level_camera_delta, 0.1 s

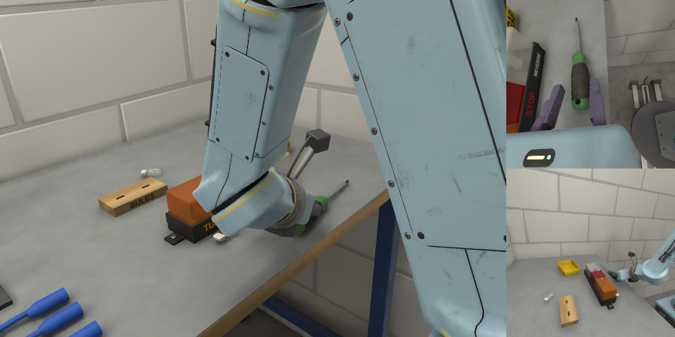R 70 311 521, 49 54 68, 80 1 -60, 41. Camera 352, -2 42 91, 100 5 0

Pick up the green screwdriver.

R504518508500500500500
